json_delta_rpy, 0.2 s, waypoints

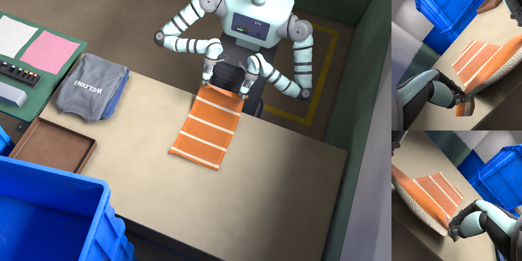R 328 -117 957, 1 0 -100, 100 -1 1, 0, tips 12 32 105, 18 40 104, 3 43 107. L 328 78 957, 1 0 -100, -100 1 -1, 0, tips 12 -33 104, 18 -41 105, 1 -43 105. Base. Camera 1490 206 2671, -45 -14 -88, -38 93 5

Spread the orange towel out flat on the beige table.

{"right": {"position": {"x": 7.9, "y": 0.0, "z": -2.7}, "rotation": {"roll": -0.1, "pitch": 0.5, "yaw": 0.0}, "thumb": {"thumb_x": 4.4, "thumb_y": 32.4, "thumb_z": -16.9}, "index": {"index_x": -1.7, "index_y": -16.0, "index_z": -8.8}, "middle": {"middle_x": 1.3, "middle_y": -13.7, "middle_z": -7.9}}, "left": {"position": {"x": 8.0, "y": 0.3, "z": -2.4}, "rotation": {"roll": 0.0, "pitch": 0.6, "yaw": 0.1}, "thumb": {"thumb_x": 4.5, "thumb_y": -29.2, "thumb_z": -14.9}, "index": {"index_x": -2.5, "index_y": 20.4, "index_z": -11.1}, "middle": {"middle_x": 2.8, "middle_y": 9.3, "middle_z": -4.8}}, "base": {"forward": -2.0, "left": 0.0, "turn_left": 0.0}}
